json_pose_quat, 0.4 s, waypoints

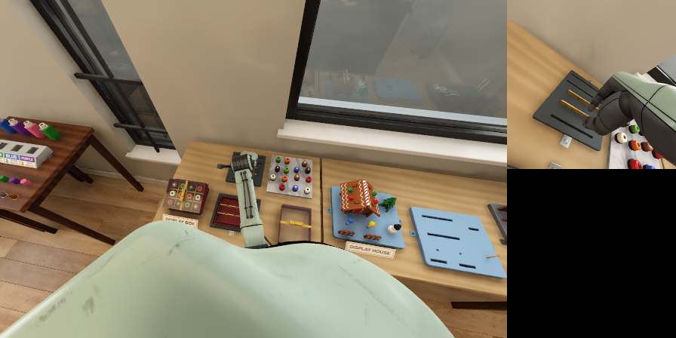R 455 464 74, 0 1 -100, 85 53 0, 5, tips 20 39 149, 21 73 150, 8 52 89, -14 48 80. Base. Head 44 56. Camera 81 49 915, 40 39 -83, 69 -72 0
{"arm": {"position": [0.455, 0.464, 0.074], "rotation": [0.004, -0.483, -0.875, -0.003], "gripper": 0.005, "thumb": [0.020, 0.039, 0.149], "index": [0.021, 0.073, 0.150], "middle": [0.008, 0.052, 0.089], "ring": [-0.014, 0.048, 0.080]}, "base": [0.000, 0.000, 0.000], "head": [0.767, 0.979]}

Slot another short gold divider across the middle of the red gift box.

{"arm": {"position": [0.467, 0.476, 0.051], "rotation": [-0.002, -0.533, -0.846, -0.002], "thumb": [0.020, 0.038, 0.148], "index": [0.021, 0.074, 0.150], "middle": [0.007, 0.052, 0.090], "ring": [-0.014, 0.049, 0.080]}, "head": [0.764, 0.979]}
